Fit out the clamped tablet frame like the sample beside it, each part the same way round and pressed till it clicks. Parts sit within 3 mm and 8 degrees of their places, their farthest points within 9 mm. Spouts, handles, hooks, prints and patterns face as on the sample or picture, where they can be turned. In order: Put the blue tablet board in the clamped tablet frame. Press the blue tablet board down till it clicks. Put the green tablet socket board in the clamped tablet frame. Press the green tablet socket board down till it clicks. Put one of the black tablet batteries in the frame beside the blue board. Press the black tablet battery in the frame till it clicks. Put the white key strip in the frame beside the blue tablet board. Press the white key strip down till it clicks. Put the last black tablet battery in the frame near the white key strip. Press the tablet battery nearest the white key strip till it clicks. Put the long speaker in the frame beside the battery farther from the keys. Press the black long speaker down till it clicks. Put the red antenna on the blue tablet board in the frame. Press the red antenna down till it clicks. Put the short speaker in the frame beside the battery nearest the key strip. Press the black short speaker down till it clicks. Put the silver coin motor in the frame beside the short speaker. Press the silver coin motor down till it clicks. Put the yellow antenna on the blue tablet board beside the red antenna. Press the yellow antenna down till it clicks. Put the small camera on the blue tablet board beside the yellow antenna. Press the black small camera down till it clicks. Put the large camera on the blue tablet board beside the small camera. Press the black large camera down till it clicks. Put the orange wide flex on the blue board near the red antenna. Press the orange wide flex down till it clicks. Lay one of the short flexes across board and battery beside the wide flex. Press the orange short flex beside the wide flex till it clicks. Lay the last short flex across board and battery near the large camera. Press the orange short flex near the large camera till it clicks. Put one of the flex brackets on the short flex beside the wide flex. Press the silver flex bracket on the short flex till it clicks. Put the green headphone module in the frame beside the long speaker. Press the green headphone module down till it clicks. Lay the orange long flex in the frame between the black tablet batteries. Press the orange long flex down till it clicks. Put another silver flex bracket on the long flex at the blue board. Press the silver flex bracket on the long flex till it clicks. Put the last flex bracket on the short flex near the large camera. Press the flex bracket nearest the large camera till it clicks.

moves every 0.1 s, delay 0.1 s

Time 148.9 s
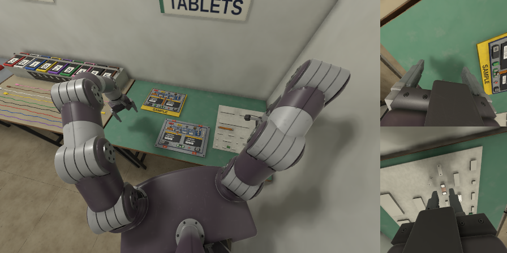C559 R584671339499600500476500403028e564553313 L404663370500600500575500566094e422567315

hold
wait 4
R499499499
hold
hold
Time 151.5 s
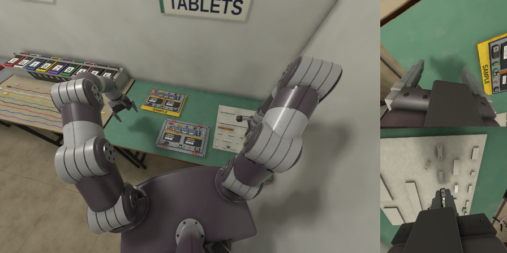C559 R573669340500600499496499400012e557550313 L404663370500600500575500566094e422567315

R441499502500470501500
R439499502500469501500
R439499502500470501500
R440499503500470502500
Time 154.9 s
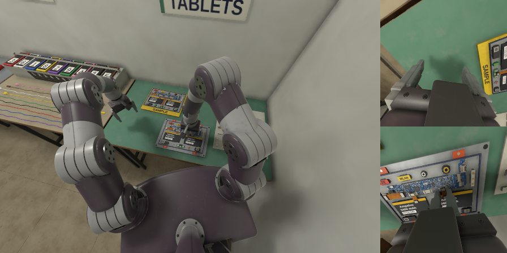C559 R496674345500600499597500476017e511555318 L404663370500600500575500566094e423567315

R501499499500500500484
hold
hold
hold
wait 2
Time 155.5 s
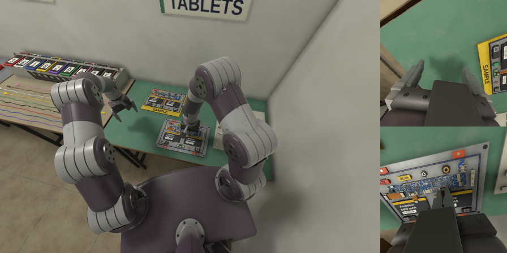C559 R496674345500600499597500476000e511555318 L404663370500600500575500566094e423567315

hold
R501503499
R501507498
R502509498
R502511497
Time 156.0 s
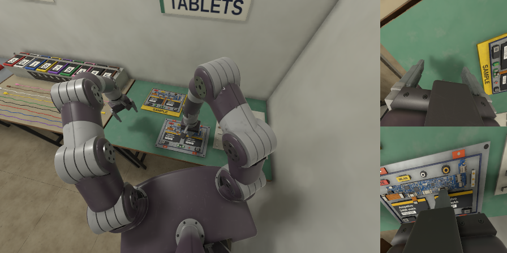C559 R496675345500600499597500476000e511556318 L404663370500600500575500566094e423567315

hold
hold
R502507498
R501503498
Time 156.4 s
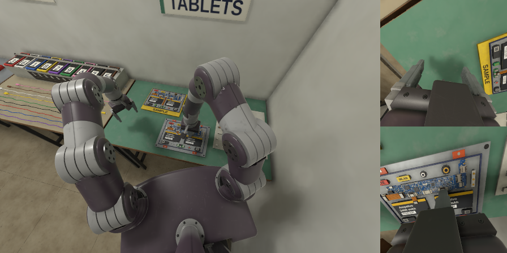C558 R496675346500600500597500476000e511556319 L404663370500600500575500566094e423567316

R501497499
R502492499499500500540
R506488498500500500540
R513488497500500500529
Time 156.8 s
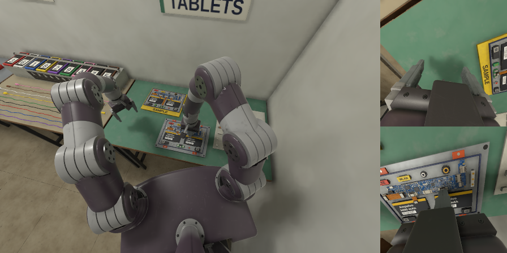C559 R496673345500600499597500476013e511555317 L404663370500600500575500566094e423567314

R524490495
R537492493500500500500
R550495491
R559497489
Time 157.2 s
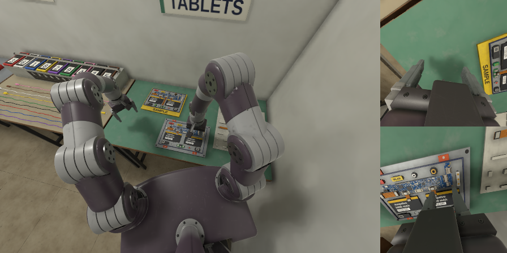C559 R506669343499600499597500476042e518550315 L404663370500600500575500566094e423567315

R564498487
R566499487
R567500487
R566500487
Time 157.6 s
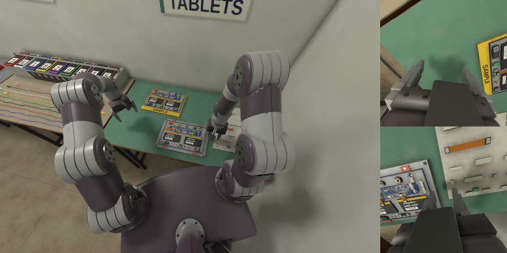C559 R531669338498600499597501476042e533547313 L404663370500600500575500566094e422567315

R566500487
R563500487500501498500
R555502488
R545503491500500498500
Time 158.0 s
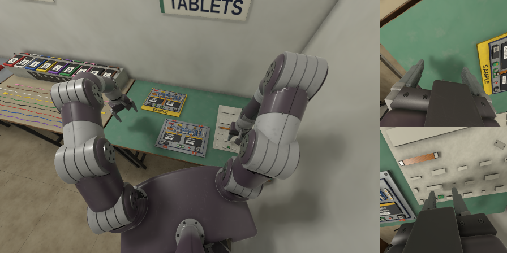C559 R558669333498600499597502476042e549547310 L404663370500600500575500566094e422567315

R532505494
R519505496
R509506497
R503505498
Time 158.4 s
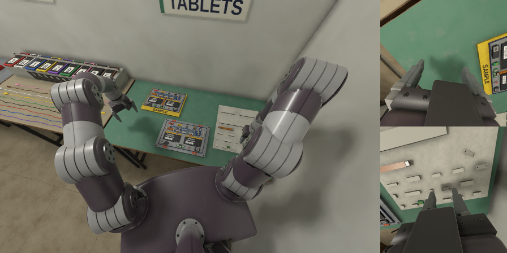C559 R571671331498600499597501476042e558550309 L404663370500600500575500566094e422567315

hold
hold
hold
R500507500
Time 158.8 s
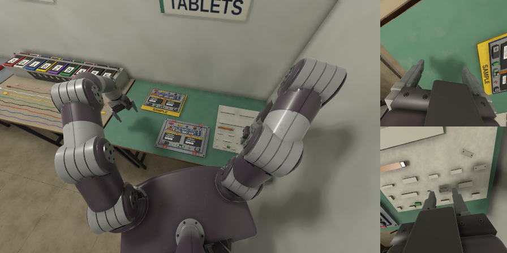C559 R572672331499600499597500476042e559551310 L404663370500600500575500566094e422567315

R500514500
R500512500
R500506499501500500478
R500502499
